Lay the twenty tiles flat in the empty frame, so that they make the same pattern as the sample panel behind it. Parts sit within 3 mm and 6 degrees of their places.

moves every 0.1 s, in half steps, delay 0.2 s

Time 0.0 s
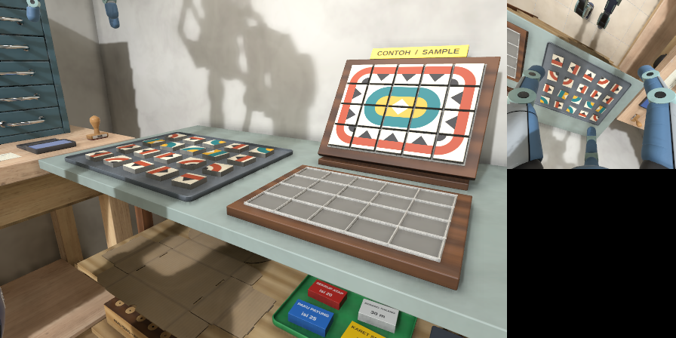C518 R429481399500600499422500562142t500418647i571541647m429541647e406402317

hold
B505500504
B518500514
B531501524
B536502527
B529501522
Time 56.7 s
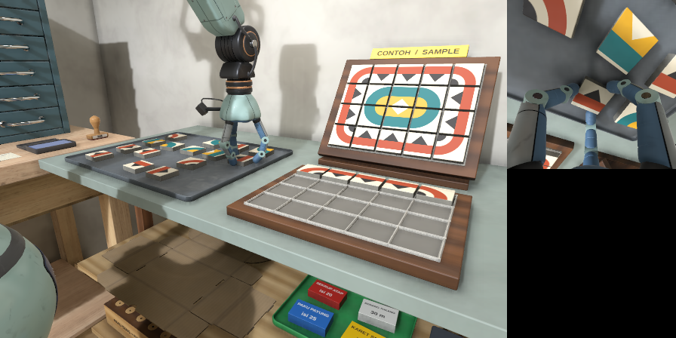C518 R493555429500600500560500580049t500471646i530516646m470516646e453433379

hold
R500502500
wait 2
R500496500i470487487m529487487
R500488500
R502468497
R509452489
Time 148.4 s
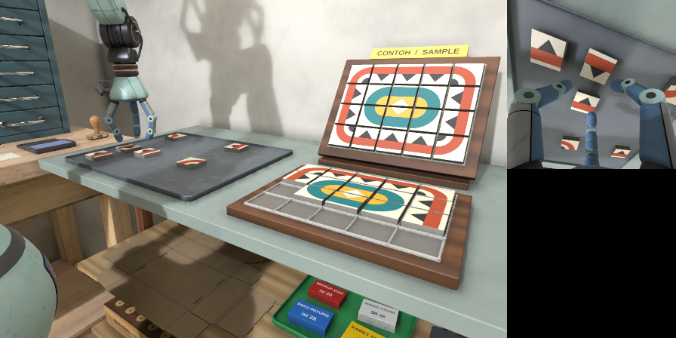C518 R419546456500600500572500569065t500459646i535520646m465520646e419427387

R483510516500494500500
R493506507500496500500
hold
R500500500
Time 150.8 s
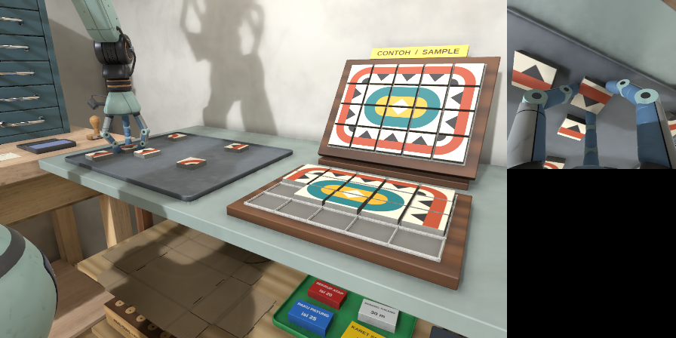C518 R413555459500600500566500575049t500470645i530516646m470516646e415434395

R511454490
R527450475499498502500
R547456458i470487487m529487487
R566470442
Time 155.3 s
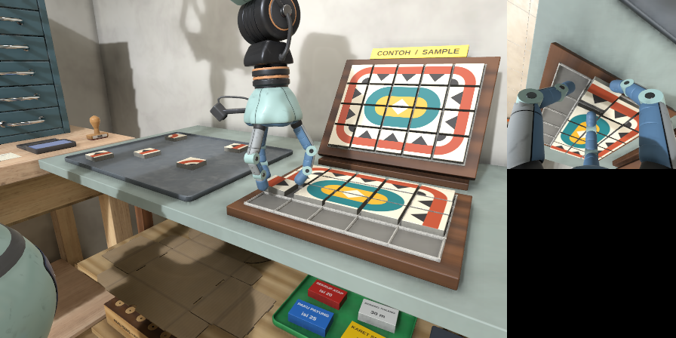C518 R510548373504600491560504580061t500463646i534520647m466519647e456420355

R512500491t500499500
R509500494
R505500496
R504494498
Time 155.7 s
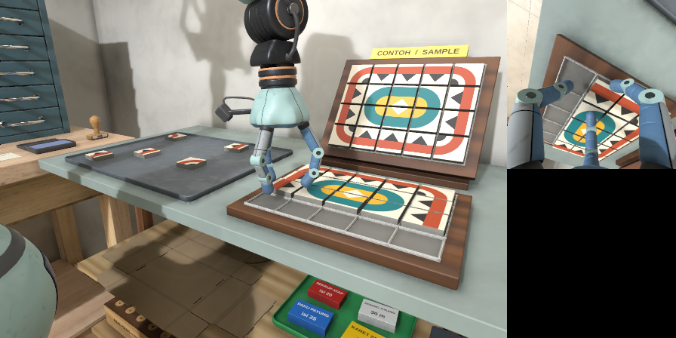C518 R512548371504600492560505580062t500461647i534520647m466519647e457420353

R501486498
R501488498
hold
hold
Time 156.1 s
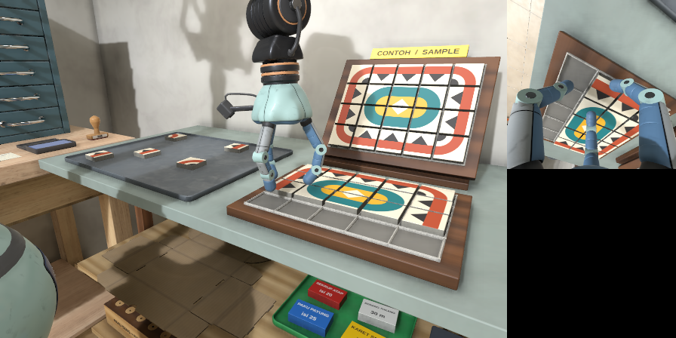C518 R513547370504600492560504580062t500461647i534519647m466519647e457420353

hold
R497492505500498500500t500498500i501501500m499501500
R493484512500496500500
R481480531500490500500
R471484550501482503500
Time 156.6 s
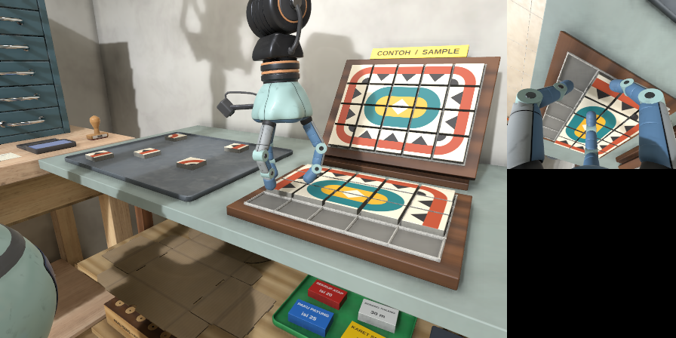C518 R513546371504600491560505580062t500461647i534519647m466519647e456419353

R459490571501474503500
R452494586501470503500
R446496591501468503500
R446498591502468504500
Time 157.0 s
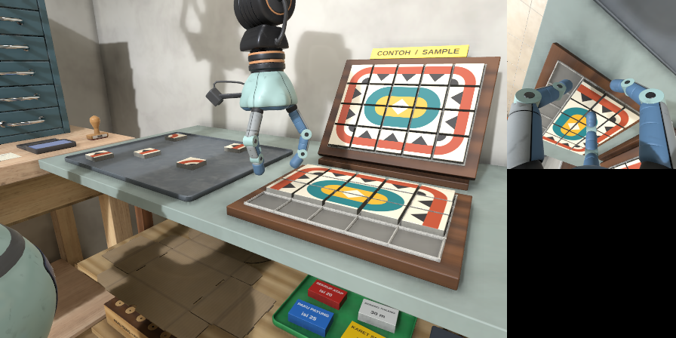C518 R507542381504600492549505587065t500459647i535520647m465520647e451417355

R448500592502468504500
R448500592502468504500
R446500591502468504500
R445500593502466504500
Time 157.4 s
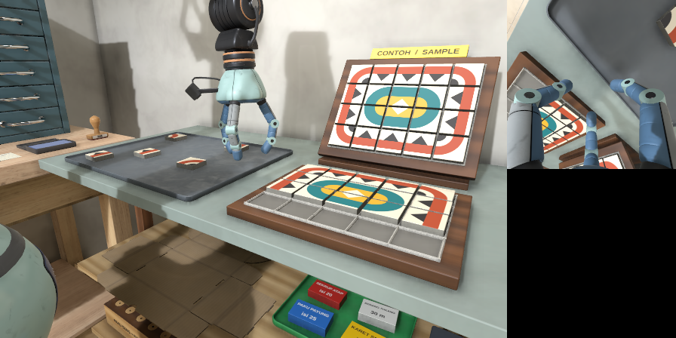C518 R495542400504600493526506596065t500459647i535520647m465520647e446418362

R447500594502466504500
R448500592502468504500
R447500594502468504500
R446500591501468503500
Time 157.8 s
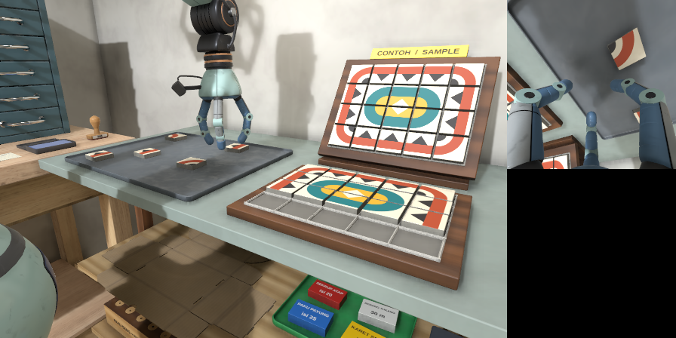C518 R484542418503600495505505600065t500459647i535520647m465520647e443421371

R446500591502468501500
R446500591503468502500
R447500594502468504500
R447500594502466504500
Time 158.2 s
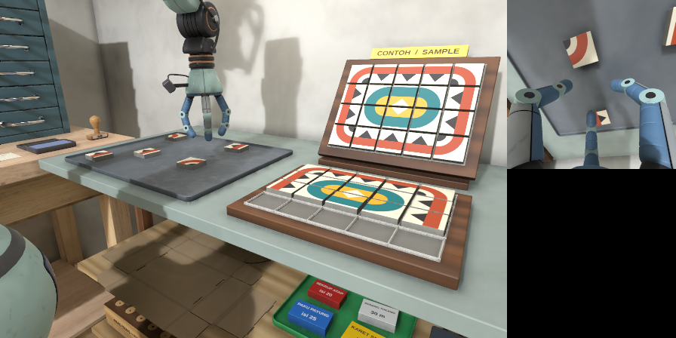C518 R470542440502600496477505597065t500459647i535520647m465520647e439426380

R448502592503468502500
R445504593503468502500
R445510593503468502500
R448514592503468502500
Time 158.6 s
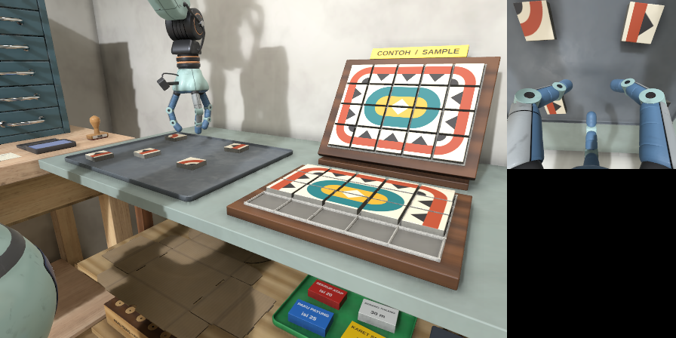C518 R458542460501600497454503589065t500459647i535520647m465520647e434434391

R450516589503468502500
R450518584504470500500
R459518571503474499500
R468516556502480501500
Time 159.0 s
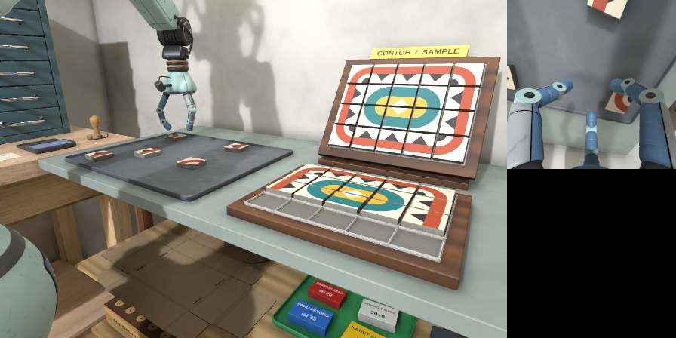C518 R446545480500600498434501575065t500459647i535520647m465520647e430448402

R480514537502488501500
R489510521503494499500
R495506509503496499500
R498502503
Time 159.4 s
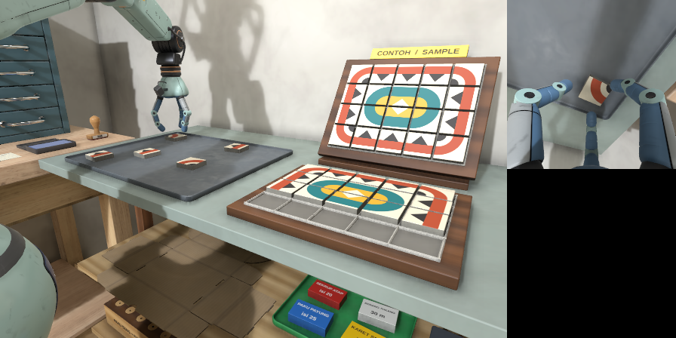C518 R439548492500600499423500564065t500459647i535520647m465520647e426461410

hold
hold
hold
R499510502
R498520503
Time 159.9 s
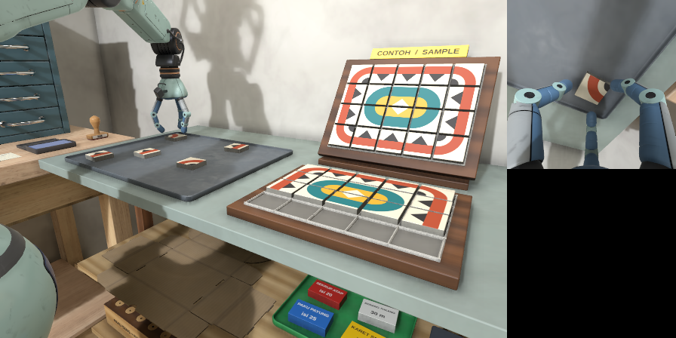C518 R438549494500600500422500563065t500459647i535520647m465520647e425463410

R498526503
R498526503t500506500i495497500m505497500
R499520502t500512500i490494500m510494500
R500512500t500512500i489494500m511494500
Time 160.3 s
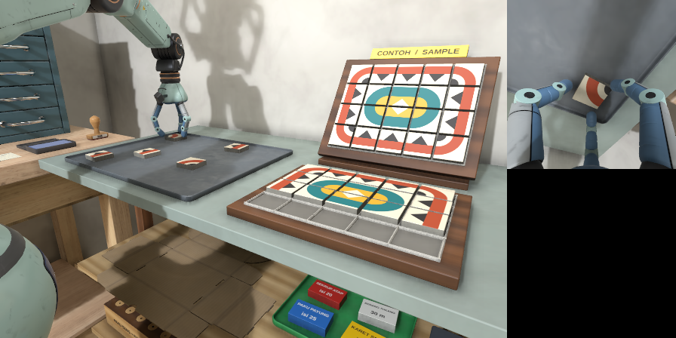C518 R438552494500600500422500563065t500459647i535520647m465520647e425465411

R500506500t500512500i500501500m501500500
Rt500503498i493497497m507497497
Rt500511495i481490492m518490492
Rt500516492i471484486m529484486
